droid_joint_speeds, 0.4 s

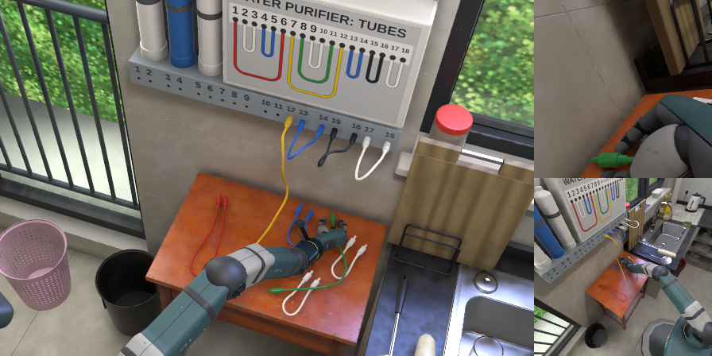R joints 18 69 69 -28 76, 845 -223 11, 85 33 -42, 36 -93 -2, 12, tips 15 27 124, 15 66 126, 6 44 74. Torso joints 514. Base. Camera -333 -455 1649, 59 22 -78, 40 -91 4

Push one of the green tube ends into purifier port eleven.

[0.00, 0.00, 0.00, 0.00, 0.00, 0.95, 0.000, 0.013, 0.002, 0.001, -0.016, 0.000, 0.000, 0.000, 0.000, 0.000, 0.000, 0.000, 0.000]
